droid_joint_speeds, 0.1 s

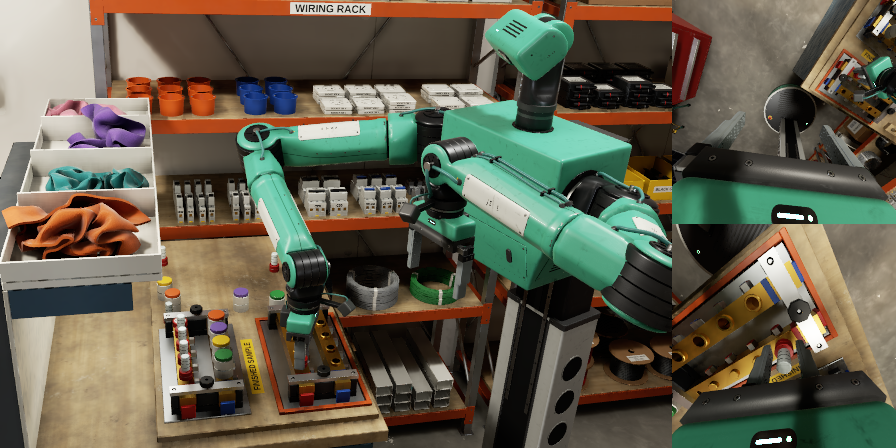R joints 82 36 -107 112 -105 72 -58, 490 -126 92, 0 0 -100, 68 73 0, 34. L joints 106 43 -83 129 110 -97 88, 400 141 395, 0 0 -100, 0 -100 0, 110. Torso joints 771. Base. Camera 1224 999 1039, -52 -74 -43, -83 55 6

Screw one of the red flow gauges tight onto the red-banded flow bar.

[0.18, -0.03, -0.19, 0.02, 0.10, -0.17, -2.05, 0.68, 0.02, 0.00, 0.01, -0.01, 0.02, -0.01, 0.00, 0.00, -0.010, 0.000, 0.000, 0.00]
